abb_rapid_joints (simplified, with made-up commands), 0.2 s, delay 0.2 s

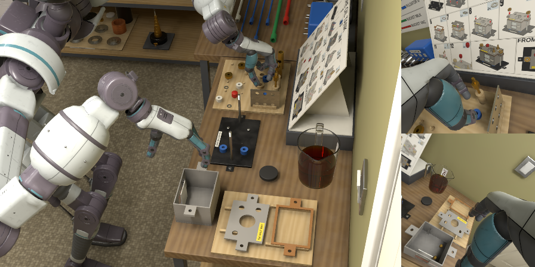R joints 78 77 -18 130 -105 92 -137, 580 -380 1117, 0 0 -100, 100 0 0, 119, tips 21 -14 152, 30 130 154, 6 130 155. L joints 134 48 -109 121 54 -84 122, 727 170 935, 13 -15 -98, -76 -65 0, 14, tips 21 -34 153, 23 -82 155, 9 -54 93. Torso joints 378. Base. Camera 934 -1412 2238, -19 69 -70, 98 20 -7
T_ROB_R: MoveAbsJ [77.8,77.0,-17.7,130.0,-104.8,92.2,-137.2], v10, fine, tool0;
T_ROB_R: g_MoveTo 119.0;
T_ROB_R: Set_thumb [21.3,-13.6,151.9];
T_ROB_R: Set_index [30.0,129.6,153.6];
T_ROB_R: Set_middle [5.7,130.3,154.5];
T_ROB_L: MoveAbsJ [133.7,47.6,-109.0,120.7,53.8,-84.3,122.1], v10, fine, tool0;
T_ROB_L: g_MoveTo 14.1;
T_ROB_L: Set_thumb [21.5,-33.8,153.3];
T_ROB_L: Set_index [23.3,-82.2,154.5];
T_ROB_L: Set_middle [8.7,-54.5,93.1];
Set_torso [378.4];
Set_base [0.0,0.0,0.0];

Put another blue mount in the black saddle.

T_ROB_R: MoveAbsJ [77.9,77.0,-17.7,130.0,-104.8,92.3,-137.2], v10, fine, tool0;
T_ROB_R: Set_thumb [21.2,-13.5,151.9];
T_ROB_L: MoveAbsJ [132.4,47.5,-109.2,120.5,52.3,-83.9,122.8], v30, fine, tool0;
T_ROB_L: g_MoveTo 14.6;
T_ROB_L: Set_thumb [21.6,-33.0,153.5];
T_ROB_L: Set_index [23.2,-82.5,154.6];
T_ROB_L: Set_middle [8.7,-54.4,93.2];
Set_base [0.0,0.1,0.0];
